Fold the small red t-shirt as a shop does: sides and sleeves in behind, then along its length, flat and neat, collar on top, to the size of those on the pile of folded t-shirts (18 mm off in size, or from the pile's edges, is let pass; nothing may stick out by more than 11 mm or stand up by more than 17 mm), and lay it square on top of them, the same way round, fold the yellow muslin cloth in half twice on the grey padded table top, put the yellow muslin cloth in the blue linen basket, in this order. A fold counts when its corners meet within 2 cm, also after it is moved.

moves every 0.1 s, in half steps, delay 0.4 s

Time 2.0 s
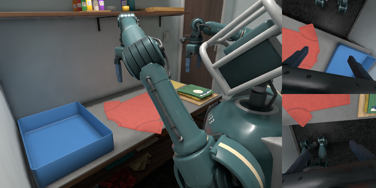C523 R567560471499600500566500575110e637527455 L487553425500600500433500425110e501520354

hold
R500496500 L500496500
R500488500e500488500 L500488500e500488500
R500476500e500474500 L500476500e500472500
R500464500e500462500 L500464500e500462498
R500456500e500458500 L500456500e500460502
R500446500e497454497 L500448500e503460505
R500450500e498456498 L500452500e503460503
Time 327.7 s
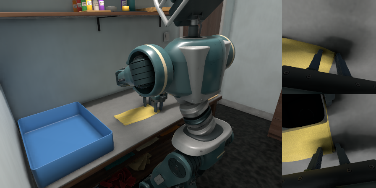C523 R521639506491600504578504562036e596579533 L506640527497600497578504562036e475566464

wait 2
R500504502500498500500
R500506502498498502500 L500506500500498500500
R500506500499500504500
R500504500499500504500
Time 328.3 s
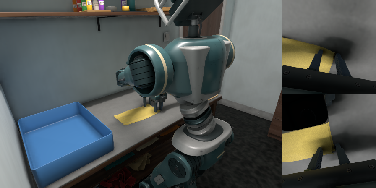C523 R521639506491600504578504563036e596579533 L506640527496600497578504562035e476566464

R500506500498500502495 L498504500498500500496
R498506498 L498506498
R495506497498500500491 L495506497500498500496
R493504495497500503500 L495506495500498500500
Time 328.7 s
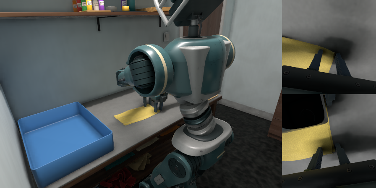C523 R521639506489599503577507563037e597579533 L506640527496600497578505562035e476566464

R493504495497500503495 L493506495498500502496
R493504495 L493506495
R495504495498500502496 L495506497498500500496
R492504494497500505500 L493506495
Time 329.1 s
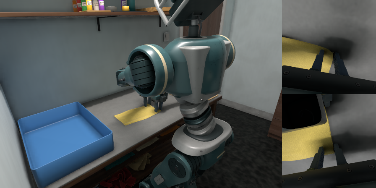C523 R521639506489599502577507563028e597579533 L506640527496600497578505563028e476566464

R495504495497500505495 L493506495498500502496
R495504495 L493506495
R495504495497500503496 L495506497497500503497
R495504495497500505500 L493506495
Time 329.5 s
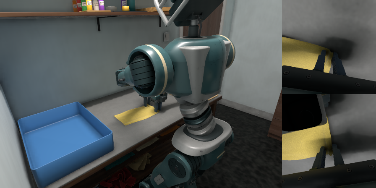C523 R520638505488599501577509563020e597579533 L505640527495600496578506563020e475566464

R495504495495500505494 L493506495497500505494
R492504494494498508494 L490506492494498508494
R492504494494498508500 L490506494494498508500
R493504495 L491506496
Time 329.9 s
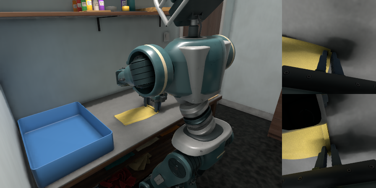C523 R520638504486599500577511563012e597579533 L504640526494600495578508562013e476566464

hold
R495502495
hold
hold
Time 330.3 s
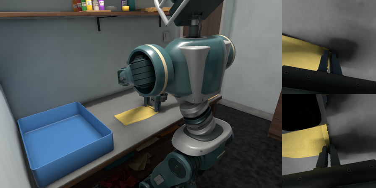C523 R519638504482598496576516563008e600579532 L504640526490599492577513562008e478565465

R498504500
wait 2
R496496499500502500500 L491500496
R493488497 L490490494
R493480497502500500500 L493480495
